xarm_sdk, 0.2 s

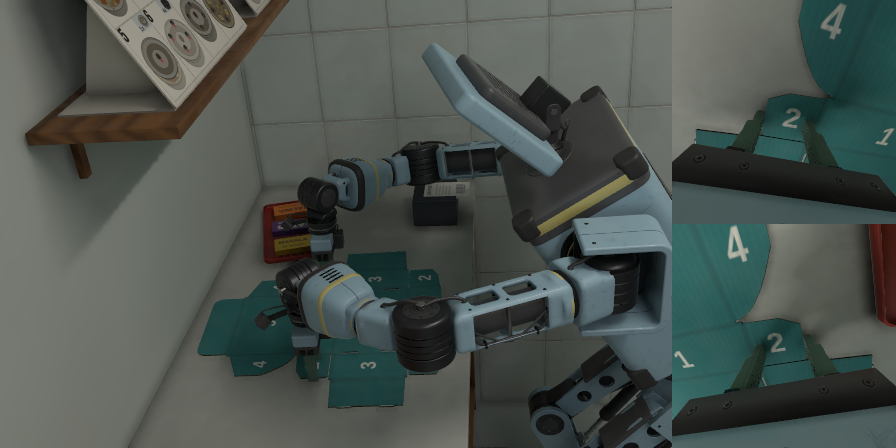R 611 -166 835, 0 7 -100, -2 -100 -7, 53. L 614 156 834, 0 -6 -100, 0 -100 6, 53. Base. Camera 360 1433 1862, 12 -87 -48, -99 -7 -11
right.set_servo_cartesian([610.8, -165.8, 834.7, -176.0, 0.2, -0.9])
right.set_gripper_position(413)
left.set_servo_cartesian([613.8, 156.4, 834.2, 176.8, -0.2, -0.2])
left.set_gripper_position(411)
base.move(0.0, 0.0, 0.0)

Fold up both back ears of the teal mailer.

right.set_servo_cartesian([610.1, -159.2, 848.7, -175.3, 0.2, -0.6])
right.set_gripper_position(402)
left.set_servo_cartesian([614.0, 148.9, 848.7, 175.8, -0.1, -0.4])
left.set_gripper_position(399)
